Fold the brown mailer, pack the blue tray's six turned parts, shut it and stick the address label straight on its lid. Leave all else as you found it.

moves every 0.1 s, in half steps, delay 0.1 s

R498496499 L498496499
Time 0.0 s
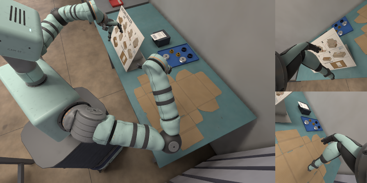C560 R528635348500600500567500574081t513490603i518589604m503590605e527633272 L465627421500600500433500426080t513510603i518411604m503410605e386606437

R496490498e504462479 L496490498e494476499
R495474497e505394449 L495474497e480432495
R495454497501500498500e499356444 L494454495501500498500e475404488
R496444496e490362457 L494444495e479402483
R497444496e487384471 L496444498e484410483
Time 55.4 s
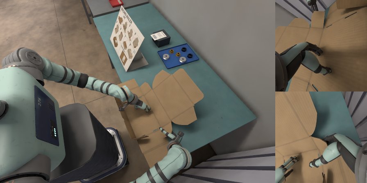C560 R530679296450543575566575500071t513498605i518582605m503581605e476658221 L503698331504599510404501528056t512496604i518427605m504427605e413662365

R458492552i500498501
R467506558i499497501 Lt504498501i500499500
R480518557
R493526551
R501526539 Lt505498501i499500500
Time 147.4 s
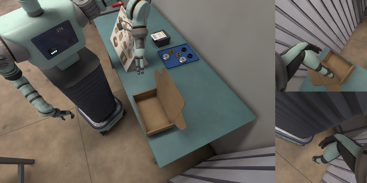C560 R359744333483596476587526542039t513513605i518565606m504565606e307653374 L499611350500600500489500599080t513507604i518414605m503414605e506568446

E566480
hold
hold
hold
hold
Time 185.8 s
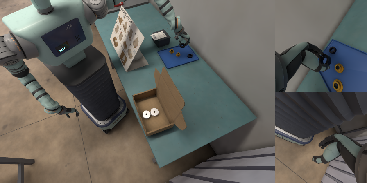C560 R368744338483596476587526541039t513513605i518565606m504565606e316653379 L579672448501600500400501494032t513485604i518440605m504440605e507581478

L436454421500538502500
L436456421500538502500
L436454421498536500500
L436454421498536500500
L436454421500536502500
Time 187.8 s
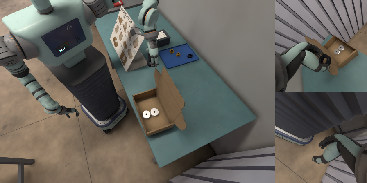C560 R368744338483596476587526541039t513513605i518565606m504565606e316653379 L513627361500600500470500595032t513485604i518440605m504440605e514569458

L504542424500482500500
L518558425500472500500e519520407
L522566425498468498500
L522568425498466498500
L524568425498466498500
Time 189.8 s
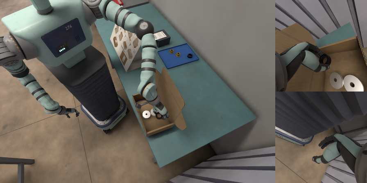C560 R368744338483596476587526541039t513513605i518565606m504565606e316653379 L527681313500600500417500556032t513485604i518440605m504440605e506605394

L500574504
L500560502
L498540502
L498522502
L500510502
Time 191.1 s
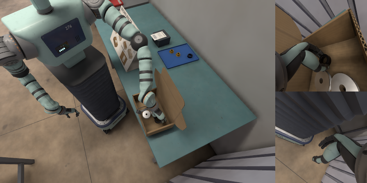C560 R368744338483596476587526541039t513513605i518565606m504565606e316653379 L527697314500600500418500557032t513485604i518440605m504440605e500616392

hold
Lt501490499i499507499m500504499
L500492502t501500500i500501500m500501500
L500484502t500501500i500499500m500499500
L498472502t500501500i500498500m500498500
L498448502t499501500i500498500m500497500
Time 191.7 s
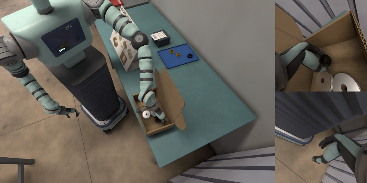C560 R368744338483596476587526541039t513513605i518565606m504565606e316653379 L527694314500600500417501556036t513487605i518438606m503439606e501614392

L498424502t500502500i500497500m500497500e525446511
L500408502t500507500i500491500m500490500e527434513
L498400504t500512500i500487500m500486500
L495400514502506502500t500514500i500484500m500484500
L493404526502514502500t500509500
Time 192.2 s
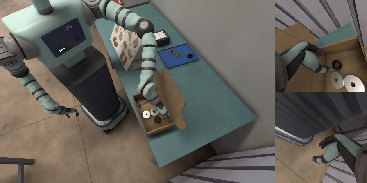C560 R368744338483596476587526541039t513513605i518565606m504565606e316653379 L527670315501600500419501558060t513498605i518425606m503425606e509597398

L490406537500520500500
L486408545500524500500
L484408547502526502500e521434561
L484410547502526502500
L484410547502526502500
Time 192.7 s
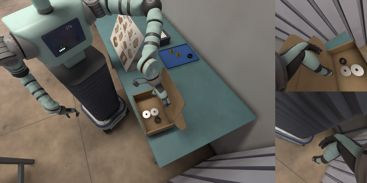C560 R368744338483596476587526541039t513513605i518565606m504565606e316653379 L523643327501600499435501576070t513502605i518419606m503420606e516580415

L486410547502526502500
L486408547502526502500
L484410547502528502500
L484408545500528500500
L486414543500524500500
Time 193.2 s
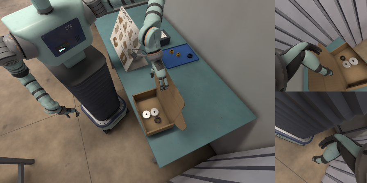C560 R368744338483596476587526541039t513513605i518565606m504565606e316653379 L519619339501600499455501590070t513502605i518419606m503420606e517569433

L489448527502514502500
L496480508
hold
hold
L498496502
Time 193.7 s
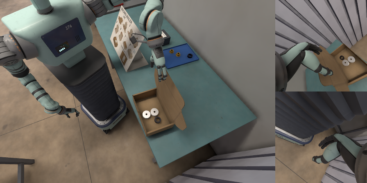C560 R368744338483596476587526541039t513513605i518565606m504565606e316653379 L519615341500600500459500591070t513502605i518419606m503420606e516566436

hold
B504499504
B516495515
B529490528
B536488535
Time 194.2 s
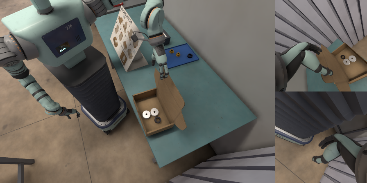C560 R373743332484595474586526545039t513513605i518565606m504565606e321653370 L523614343501600499455501589070t513502605i518419606m503420606e518566436

B533489533
B522492522
hold
hold
L487488519
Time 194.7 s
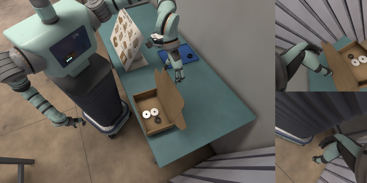C560 R384744320486596474582526551039t513513605i518565606m504565606e328653356 L534615341500600500449500586070t513502605i518419606m503420606e520566436

hold
hold
hold
hold
hold
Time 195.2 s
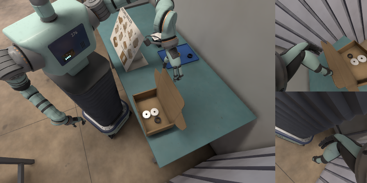C560 R384744320486596474582526551039t513513605i518565606m504565606e328653356 L534616340500600501449499586070t513502605i518419606m503420606e520566435

hold
hold
L522520533500488500500
L544542567500476500500
L551548581500472500500
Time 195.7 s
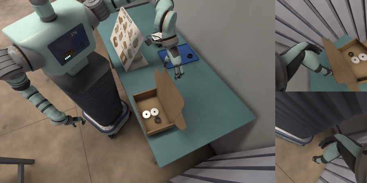C560 R384744320486596474582526551039t513513605i518565606m504565606e328653356 L538620348500600500442500581070t513502605i518419606m503420606e520568441

L551548585500472500500
L549546583500472500500
L547546581500472500500
L549546579500472500500
L549548581502472498500
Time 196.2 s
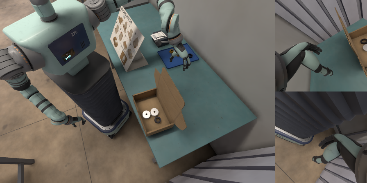C560 R384744321486596474582526551039t513513605i518565606m504565606e328653356 L552634371500600499422500563070t513502605i518419606m503420606e517573456

L549548581502472498500
L551548581500472500500
L549548581500472500500e488508525
L549546579500472500500
L549544579500472500500
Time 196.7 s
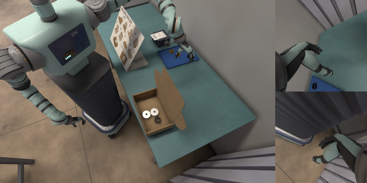C560 R384744321486596474582526551039t513513605i518565606m504565606e328653356 L567648393499600499408500540070t513502605i518419606m503420606e514577464

L549546579502472498500
L549548579502472498500
L549546581500472498500
L549546581500472498500
L549546579500472498500
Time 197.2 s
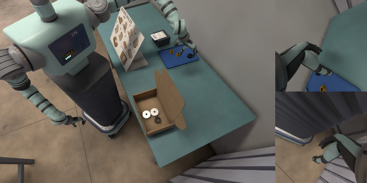C560 R384744321486596474582526551039t513513605i518565606m504565606e328653356 L581662416500600500401500514070t513502605i518419606m503420606e513582467

L549546577500472500500
L549546577500472500500e513526483
L551546579502472498500
L551546579502472498500
L549546579500472498500
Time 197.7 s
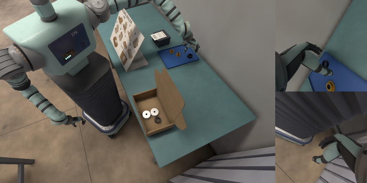C560 R384744321486596474582526551039t513513605i518565606m504565606e328653356 L595676438499600500401499488070t513502605i518419606m503420606e517591462

L546542573500474498500
L530524542500482498500
L509504511
hold
hold
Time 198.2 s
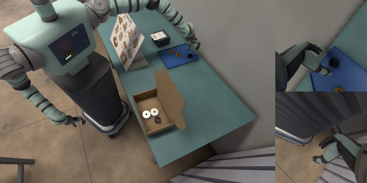C560 R384744321486596474582526551039t513513605i518565606m504565606e328653356 L602682448500600499403500475070t513502605i518419606m503420606e518599458

hold
hold
hold
L498496496
L498496496
hold
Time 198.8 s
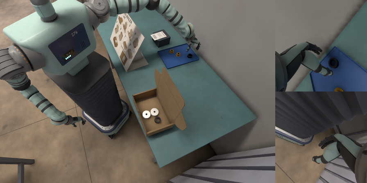C560 R384744321486596474582526551039t513513605i518565606m504565606e328653356 L602682447500600500403500475070t513502605i518419606m503420606e518599458

hold
L500530498t500496500i499503500m500504500
L504562498
L504562498t500496500i500503500m500504500
L500544498t500496500i500503500m500504500
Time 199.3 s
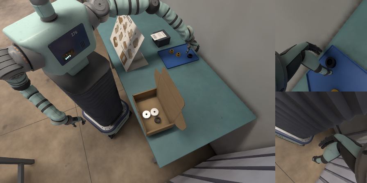C560 R384744321486596474582526551039t513513605i518565606m504565606e328653356 L603693447499600499403499475063t513498605i517422606m503423606e519608452

L498526500t500496500i500503500m500505500
L498510500
Lt500496500i500503500m500505500
L498498500t500496500i500503500m500505500
Lm500505500
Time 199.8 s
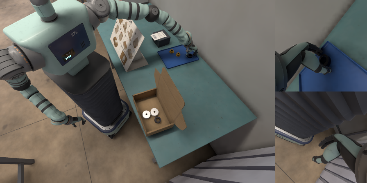C560 R384744321486596474582526551039t513513605i518565606m504565606e328653356 L603697447500600500403500475054t513494605i518425606m503429606e519613450

Lt500496500i500503500m500505500
Li500503500m500506500
Lt500496500i500503500m500506500
Lt500496500i500504500m500506500
Lt500496500m500506500
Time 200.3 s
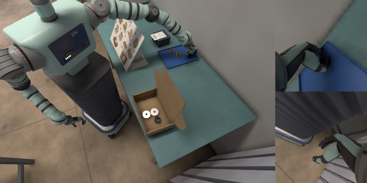C560 R384744321486596474582526551039t513513605i518565606m504565606e328653356 L603697447500600500403500475043t513489605i518430606m504437606e519613450

Lt500496500i500504500m500506500
Lt500501500i500505500m500501500
Lm500500499
Li500506500
L496494500i500507499
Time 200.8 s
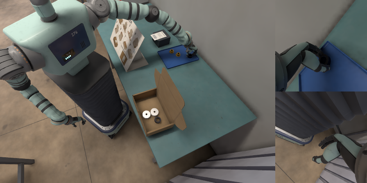C560 R384744321486596474582526551039t513513605i518565606m504565606e328653356 L603697447500600500403500475038t513489605i517436606m503440606e519613450

hold
Li500506500
Lt500492499i500503499m500502499
Lt500486498i500506499m500504499
Lt500488499i500504499m500503500
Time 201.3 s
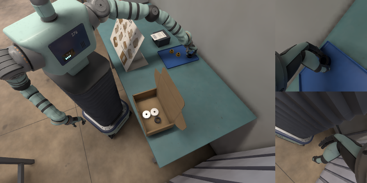C560 R384744321486596474582526551039t513513605i518565606m504565606e328653356 L603697447500600500403500475035t513489605i518441605m503440605e519613450

L498486500t501489499i500507499m500504500
L498472500t501488498i500509498m500505499
L496448496t501486498i499510498m500506498e505450518
L492418494500502500500
L479410477500508500500t501484497i499510497
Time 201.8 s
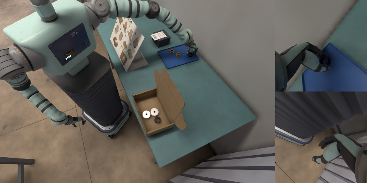C560 R384744321486596474582526551039t513513605i518565606m504565606e328653356 L603689447500600500403500475033t513487605i518441606m503441605e519602455

L461424448500518500500t502482496i500511497m500506498
L448440427500526500500t502480496i500513497
L445444419500528502500m501507498
L445446417500528502500
L445446417500530502500
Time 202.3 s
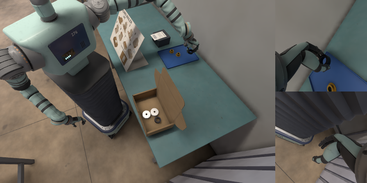C560 R384744321486596474582526551039t513513605i518565606m504565606e328653356 L592671431501600500400501495032t513486605i518441606m503441605e515587464

L443446418500530502500
L443446418498528502500e492468506
L445444417498528502500
L445444417500528502500
L445446417500530502500
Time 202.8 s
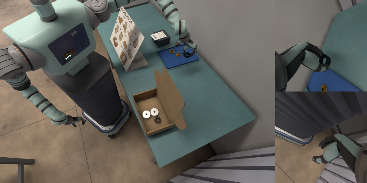C560 R384744321486596474582526551039t513513605i518565606m504565606e328653356 L576656406500600500403500524032t513486605i518441606m504441605e513579465

L445446417500530500500
L445446417500528500500
L443444416500528502500
L445444418500528502500
L445446418500528502500e510480471
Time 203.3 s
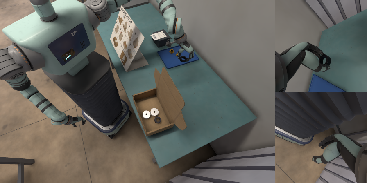C560 R384744321486596474582526551039t513513605i518565606m504565606e328653356 L562642384500600500413500549032t513486605i518441606m504441605e515575461

L445446417500530500500e512480463
L447446419500528500500e512484463
L445446420500528502500e513484457
L445446420500528500500e511480455
L447446421498528500500
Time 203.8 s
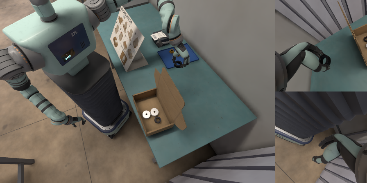C560 R384744321486596474582526551039t513513605i518565606m504565606e328653356 L548630364500600501427500568032t513486605i518441606m504441605e518570450

L447446421498528500500
L447444421500528500500
L447446421500528502500
L456458437498522502500
L478478473
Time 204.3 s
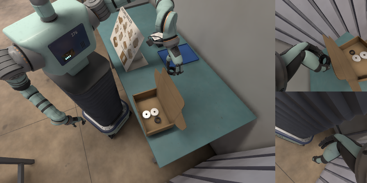C560 R384744320486596474582526551039t513513605i518565606m504565606e328653356 L535616342500600501447499585032t513486605i518441606m504441605e520566435

hold
hold
hold
hold
hold
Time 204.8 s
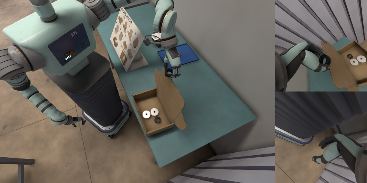C560 R384744321486596474582526551039t513513605i518565606m504565606e328653356 L533615341500600500449500586032t513486605i518441606m504441605e520566435

hold
L498498502
hold
hold
hold
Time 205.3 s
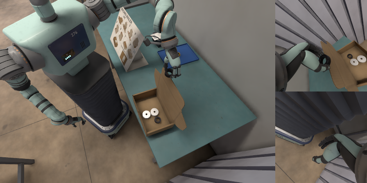C560 R384744320486596474582526551039t513513605i518565606m504565606e328653356 L533615341500600500449500586032t513486605i518441606m504441605e520566435

B498497499
B490487498
L494494500 B479476496
B471467494
Lt503481496i499513496m500507497 B468463493
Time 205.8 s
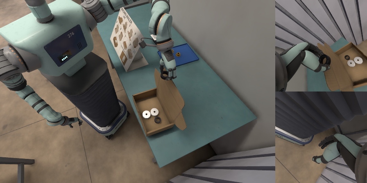C560 R368744317485595474583526549039t513513605i518565606m504565606e315653354 L518615336500600500450500587032t513486605i518441606m504441605e509566431

B470465494
B477474495
B488486497
L524506507500500502500
hold
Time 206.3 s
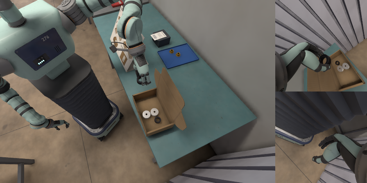C560 R354744315486596475584525548039t513513605i518565606m504565606e300653352 L504615331500600500451500587032t515487605i518442605m504442605e495566426

L508502500
Lt500480496i499512496m500506498
hold
hold
hold
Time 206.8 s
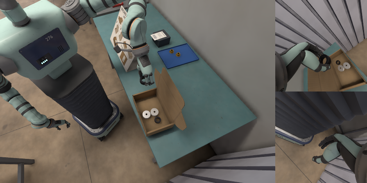C560 R355744315485596475584526548039t513513605i518565606m504565606e300653352 L505615331500600500451500587032t515487605i517442605m503442605e495566426

hold
hold
L502504502500498500500
L508538508500492500500t499480496i500512497
L518574515500486500500
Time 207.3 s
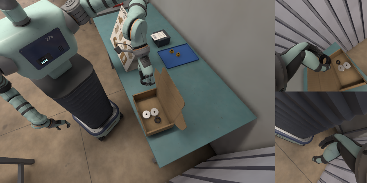C560 R355744315485596475584526548039t513513605i518565606m504565606e300653352 L507620332500600500449499586032t514487605i517442605m503442605e495568426

L523592517500482500500
L525596519500480498500
L527596517498480498500
L525596517498480500500
L525594519500480500500
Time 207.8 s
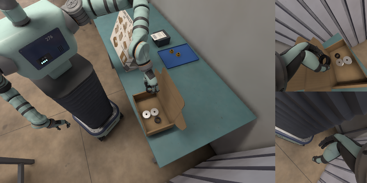C560 R355744315485596475584526548039t513513605i518565606m504565606e300653352 L514646336499600500434500575032t513486605i518442605m503441605e498580425

L525594519500482498500
L525594519500482498500e504552488
L523588517500482498500e502548486
L514552510498488500500
L502514504
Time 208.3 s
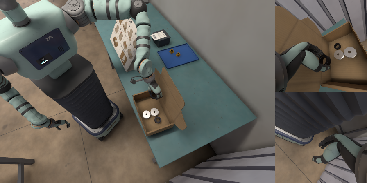C560 R356744315485596475584526548039t513513605i518565606m504565606e300653352 L521670341499600500423499564032t513486605i518442605m503441605e499593423

hold
L498496500500500498500
hold
L498502500
L492532498
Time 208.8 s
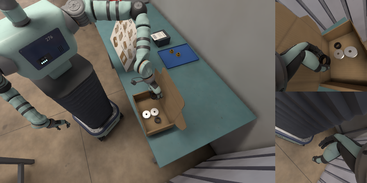C560 R355744315485596475584526548039t513513605i518565606m504565606e300653352 L521671340500600500423500564032t513486605i518442605m503441605e499594423

L488566498
L490582498
L496584500
L498572502
L498554502e490536486
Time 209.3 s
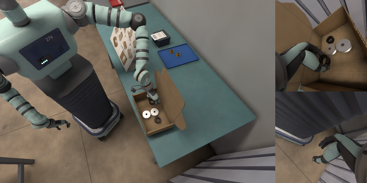C560 R355744315485596475584526548039t513513605i518565606m504565606e300653352 L519691340500600500423500564032t513486605i518442605m503441605e498608418

L498534502
L498516502
L498504502
L498498500
hold
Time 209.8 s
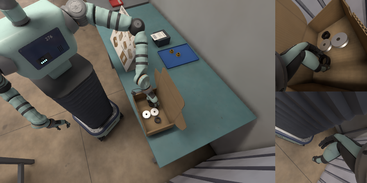C560 R355744315485596475584526548039t513513605i518565606m504565606e301653352 L519697340500600500423500564032t513486605i518442605m503441605e496612417

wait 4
L498494502
Lt502480496m501507498
hold
hold
Lt501490499i499506499m500504499
L498492500t499500500i499500500m499500500
